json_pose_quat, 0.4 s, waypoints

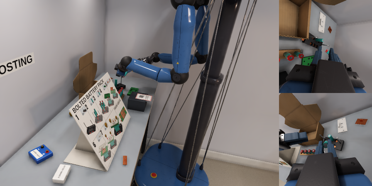R 455 -41 157, 70 54 -48, 43 -84 -33, 17. L 471 73 166, 55 -59 -59, 11 -65 75, 26. Base. Camera -169 1193 652, 35 -83 -44, -90 -43 10
{"right": {"position": [0.455, -0.041, 0.157], "rotation": [0.255, -0.851, -0.117, -0.444], "gripper": 0.017}, "left": {"position": [0.471, 0.073, 0.166], "rotation": [0.381, 0.876, 0.169, 0.242], "gripper": 0.026}, "base": [0.000, 0.000, 0.000]}

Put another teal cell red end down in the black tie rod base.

{"right": {"position": [0.472, -0.011, 0.132], "rotation": [0.118, -0.926, -0.172, -0.316], "gripper": 0.012}, "left": {"position": [0.437, 0.121, 0.143], "rotation": [0.184, 0.928, 0.155, 0.285]}}
